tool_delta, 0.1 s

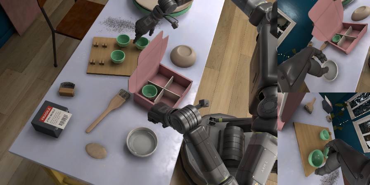R 57 1023 1013, -15 97 21, -82 0 -57, 59, tips 15 -4 124, 15 97 125, 6 44 74, -10 40 66, -21 39 60. L 119 923 482, 0 100 0, 58 0 -82, 20, tips 15 -29 125, 24 -64 125, 7 -64 126, -10 -40 66, -21 -39 59. Base. Camera 1114, 3 83 55, 100 -4 0

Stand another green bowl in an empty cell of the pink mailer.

R500500501500500500499i500500500m500500500r500500500l501500499 L500500500500500500501t500500500i500500500m500500500r500500499l500500500 B500500500
